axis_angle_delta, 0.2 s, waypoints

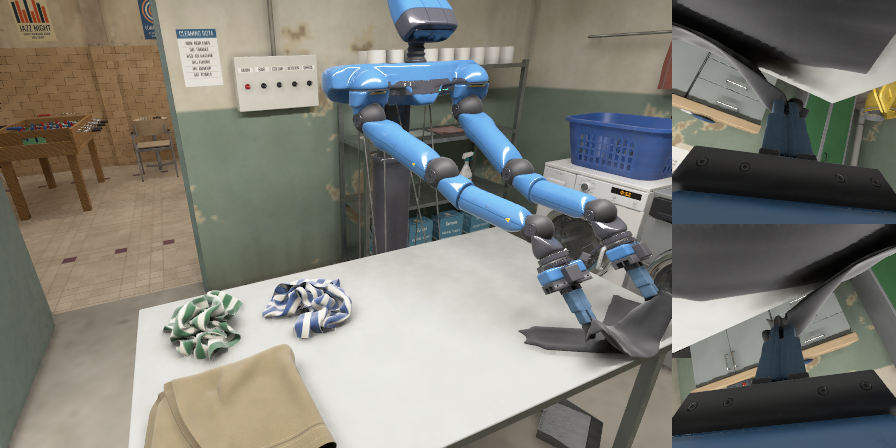R 883 -85 923, 73 0 -68, 16 97 18, 3. L 878 147 922, 73 0 -68, -17 97 -18, 4. Base. Camera 1339 -870 1476, -85 35 -39, 39 92 -3

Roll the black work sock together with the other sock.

right position: -1.2 0.0 -1.8; rotation: 0.22 0.94 -0.27 3.7; gripper: 0.0
left position: -1.1 0.1 -1.9; rotation: -0.22 0.93 0.28 3.5; gripper: 0.2
base: 0.0 0.0 0.0
